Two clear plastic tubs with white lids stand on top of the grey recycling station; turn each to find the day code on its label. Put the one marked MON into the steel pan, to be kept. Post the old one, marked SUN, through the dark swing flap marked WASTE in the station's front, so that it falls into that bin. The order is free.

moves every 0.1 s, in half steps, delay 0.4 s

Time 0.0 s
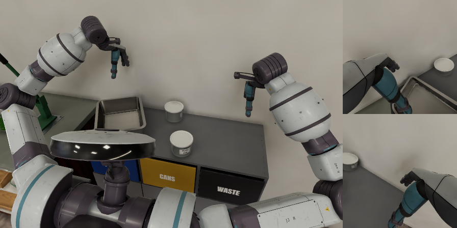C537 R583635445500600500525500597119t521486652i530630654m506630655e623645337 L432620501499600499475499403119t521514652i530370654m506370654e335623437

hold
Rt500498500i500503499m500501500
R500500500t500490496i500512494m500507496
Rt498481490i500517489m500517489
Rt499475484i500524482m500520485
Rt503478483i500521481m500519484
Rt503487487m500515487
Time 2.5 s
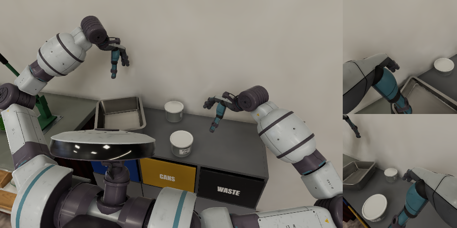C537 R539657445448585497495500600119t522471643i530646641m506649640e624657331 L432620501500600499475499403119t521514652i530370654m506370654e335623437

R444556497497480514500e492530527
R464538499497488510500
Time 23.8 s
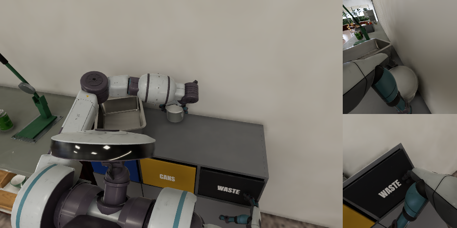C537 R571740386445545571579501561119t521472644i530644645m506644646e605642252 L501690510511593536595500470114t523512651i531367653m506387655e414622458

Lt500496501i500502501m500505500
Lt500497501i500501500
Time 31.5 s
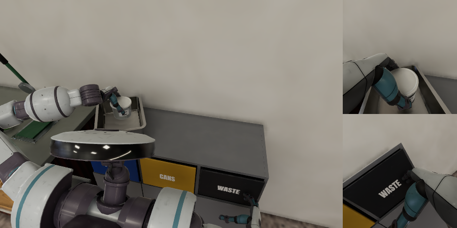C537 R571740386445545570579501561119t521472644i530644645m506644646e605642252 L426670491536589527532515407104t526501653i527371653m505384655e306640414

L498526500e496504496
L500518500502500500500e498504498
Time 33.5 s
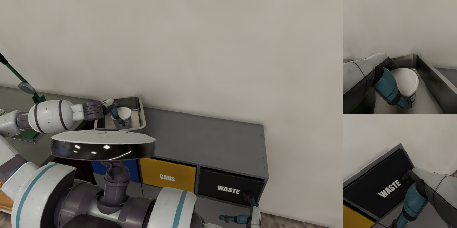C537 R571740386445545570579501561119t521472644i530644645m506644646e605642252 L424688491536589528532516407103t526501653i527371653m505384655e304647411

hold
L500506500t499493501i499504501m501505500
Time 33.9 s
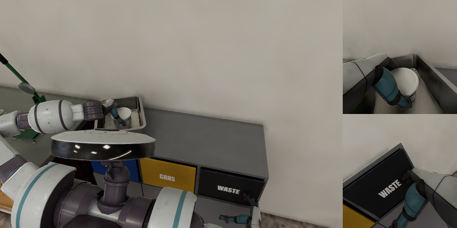C537 R571740386445545570579501561119t521472644i530644645m506644646e605642252 L424688491536589528532517407103t527501653i527370653m505384655e304647411

Li500499500
Lt500501500i500499499m500499500
Lt500501500i500499499m500499500
Lt500503500i500498498m500497500
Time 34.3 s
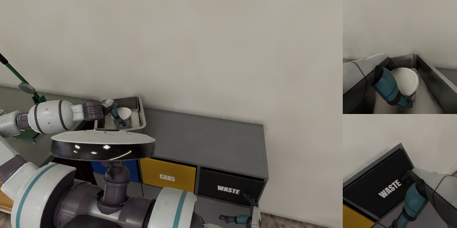C537 R571740386445545570579501561119t521472644i530644645m506644646e605642252 L424688491536589528532516407104t528501653i527370653m505384655e304647411

Lt498509500i500492495m500491500
Lt495514497i501492494m501486498
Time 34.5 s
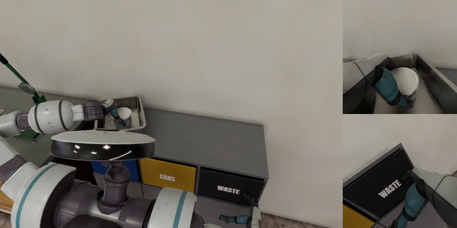C537 R571740386445545570579501561119t521472644i530644645m506644646e605642252 L424688491536589528532517407107t528503653i528368652m505383655e304647411

Li501492494m501485496
Lt496506498i502497499m501496499
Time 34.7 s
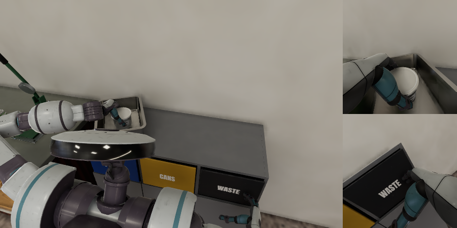C537 R571740386445545570579501561119t521472644i530644645m506644646e605642252 L424689491536589528532517407108t528503653i528368652m505383655e304647411

L500498500t498501499i501495498m500498499
Lt499503498i501493496m500496498
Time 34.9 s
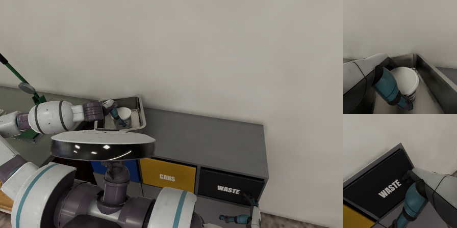C537 R571740386445545570579501561119t521472644i530644645m506644646e605642252 L424689491536589528532517407114t527507653i528366650m505379655e304647411

Lt499507496i500490493m500491496
Lt499510494i500489491m500489494
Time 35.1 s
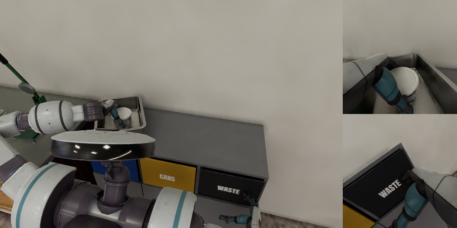C537 R571740386445545570579501561119t521472644i530644645m506644646e605642252 L424689491536589528532517407119t524516651i528360646m505369654e304647411

Lt500510494i500490491m500490493
Lt500507496i500494495
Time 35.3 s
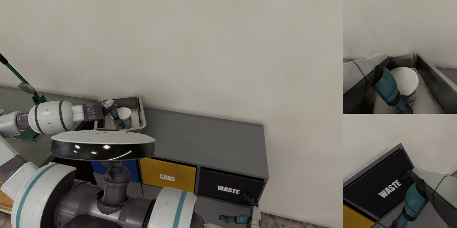C537 R571740386445545570579501561119t521472644i530644645m506644646e605642252 L424689491536589528532517407119t522517650i529358645m506368653e304647411

L500498500t498503497i500498498
Lt500501498i500501501
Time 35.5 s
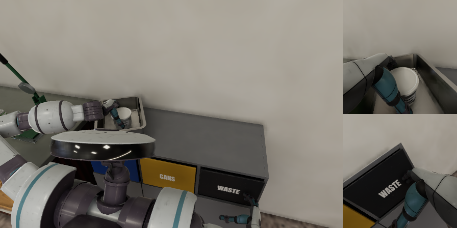C537 R571740386445545570579501561119t521472644i530644645m506644646e605642252 L424689491536589528532517407119t522520649i530352641m506364651e304647411

L500500500i500503502
Li500503503
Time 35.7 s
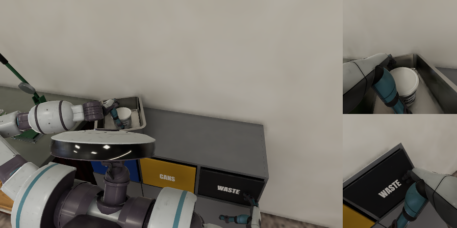C537 R571740386445545570579501561119t521472644i530644645m506644646e605642252 L424689491536589528532517407119t521527645i530345636m506357647e304647411

Lt500501500i500503503
Li500503503
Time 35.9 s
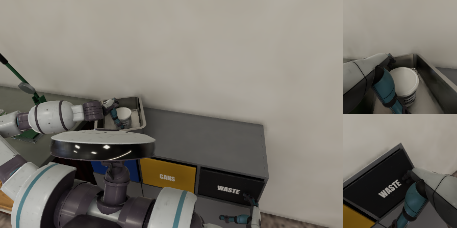C537 R571740386445545570579501561119t521472644i530644645m506644646e605642252 L424689491536589528532517407119t521530643i530343634m506354644e304647411

L500490500i500503502
L498468498i500503502
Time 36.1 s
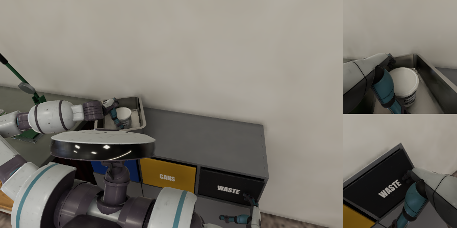C537 R571740386445545570579501561119t521472644i530644645m506644646e605642252 L424688491536589528532517407119t521529642i530344635m506354644e304647411

L496444496i500503502
L493426495i500503503
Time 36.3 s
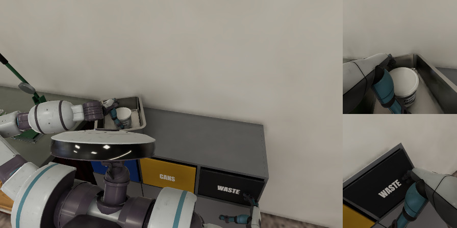C537 R571740386445545570579501561119t521472644i530644645m506644646e605642252 L424689491536589528532517407119t522529642i530346636m506354644e304647411

L491414493i500503503e499472492
L491406493i500503503e497470492
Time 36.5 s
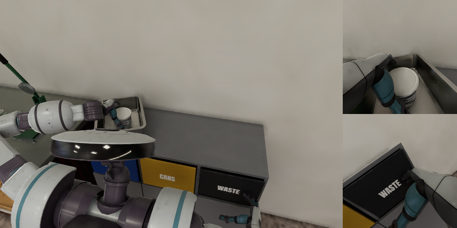C537 R571740386445545570579501561119t521472644i530644645m506644646e605642252 L424688491536589528532517407119t521530642i529348638m506354644e304647411

L491408493i501503502e502472496
L491416493
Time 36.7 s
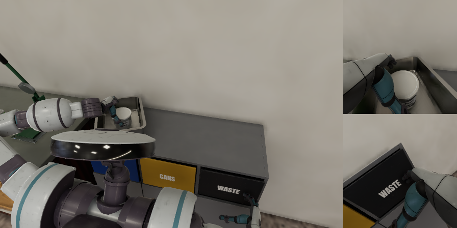C537 R571740386445545570579501561119t521472644i530644645m506644646e605642252 L423682491536589528532517407119t521530642i529350639m506354644e304646411

L491438495
L496470498
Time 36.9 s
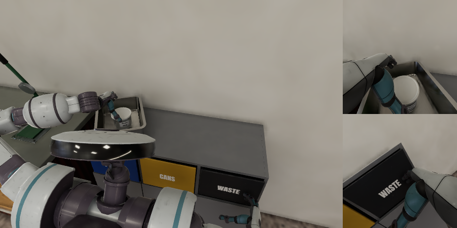C537 R571740386445545570579501561119t521472644i530644645m506644646e605642252 L422673490536589528532517407119t521530642i529351641m506354644e303643410

hold
L500500500
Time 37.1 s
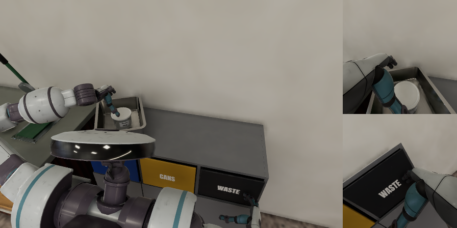C537 R571740386445545571579501561119t521472644i530644645m506644646e605642252 L421663490536589528532517407119t521530642i530353643m506354644e304640409

hold
R501500488500502500500
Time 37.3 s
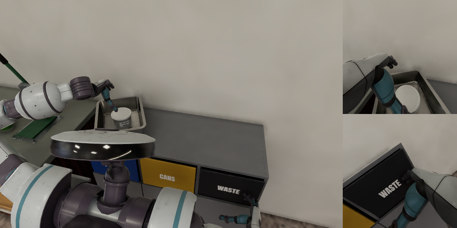C537 R571740386445545570579501561119t521472644i530644645m506644646e605642252 L421656489536589528532517407119t521530642i530354643m506354644e304638409

R505500463500508500500
R507500445500514500500
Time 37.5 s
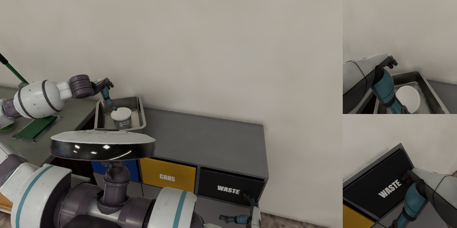C537 R571740386445545570579501561119t521472644i530644645m506644646e605642252 L420655489536589528532516407119t521530642i530354643m506354644e304638409

R507498441500514500500e469476463
R504500455500510500500e475484472
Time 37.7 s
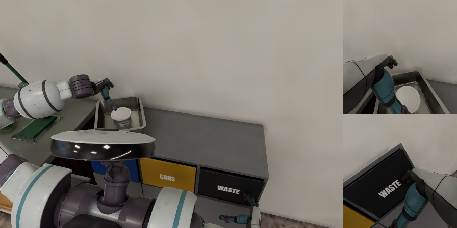C537 R571740386445545570579501561119t521472644i530644645m506644646e605642252 L420655489536589528532516407119t521530642i530354643m506354644e304638409

R502500478e487492485
Re496500496
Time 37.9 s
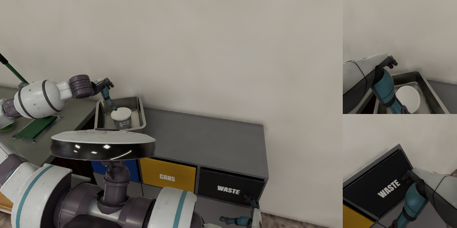C537 R571740382447545572581501559119t521472644i530644645m506644646e603640250 L421655489536589528532517407119t521530642i530354643m506354644e304638409

hold
hold
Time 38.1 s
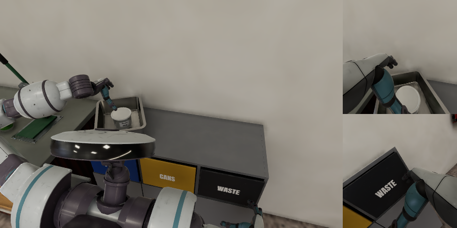C537 R572740376451545575584501555119t521472644i530644645m506644646e600638246 L420655489536589528532517407119t521530642i530354643m506354644e304638409

hold
hold
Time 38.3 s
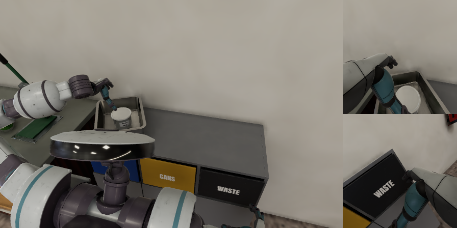C537 R573740373453545576585501553119t521472644i530644645m506644646e599637245 L420655489536589528532517407119t521530642i530354643m506354644e304638409

hold
hold
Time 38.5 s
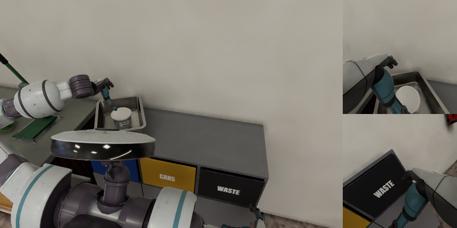C537 R573740373452545576585501553119t521472644i530644645m506644646e599637244 L421655489536589528532517407119t521530642i530354643m506354644e304638409

hold
hold
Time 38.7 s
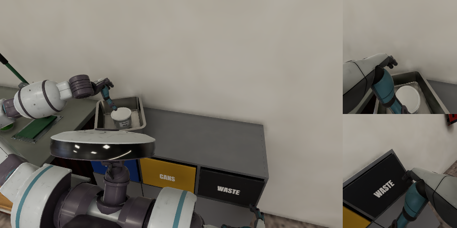C537 R573740373452545576585501553119t521472644i530644645m506644646e599637244 L420655489536589528532517407119t521530642i530354643m506354644e304638409

hold
hold
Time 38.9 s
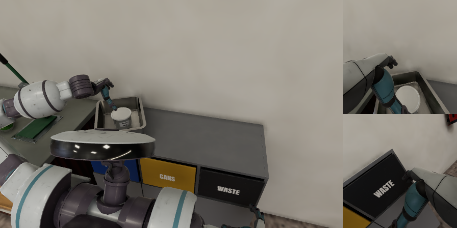C537 R573740373452545576585501553119t521472644i530644645m506644646e599637244 L421655489536589528532517407119t521530642i530354643m506354644e304638409

hold
hold
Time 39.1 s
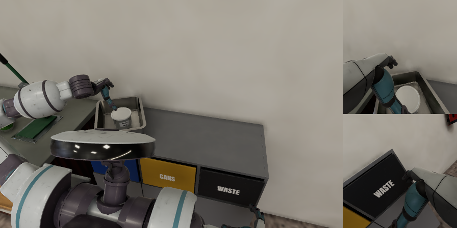C537 R573740373452545576585501553119t521472644i530644645m506644646e599637244 L421655489536589528532517407119t521530642i530354643m506354644e304638409

done
